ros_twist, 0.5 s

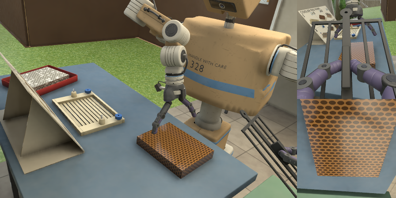R 376 35 110, 4 23 -97, -98 17 0, 126, tips 0 -98 129, 0 97 132. L 390 364 193, 7 -99 -15, -99 -5 -11, 5, tips 0 11 145, 0 -11 146. Base. Camera 1027 385 570, -72 -53 -45, -63 77 9

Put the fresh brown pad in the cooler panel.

right_twist: {linear: {x: -0.005, y: 0.007, z: -0.051}, angular: {x: 0.00, y: 0.00, z: 0.02}}
right_gripper: {position: 0.126}
right_thumb: {thumb_x: 0.000, thumb_y: 0.000, thumb_z: 0.000}
right_index: {index_x: 0.000, index_y: 0.002, index_z: -0.001}
left_twist: {linear: {x: -0.001, y: 0.002, z: -0.001}, angular: {x: 0.00, y: 0.00, z: 0.00}}
left_gripper: {position: 0.000}
left_thumb: {thumb_x: 0.000, thumb_y: 0.000, thumb_z: 0.000}
left_index: {index_x: 0.000, index_y: 0.000, index_z: 0.000}
cmd_vel: {linear: {x: 0.000, y: -0.001}, angular: {z: -0.001}}
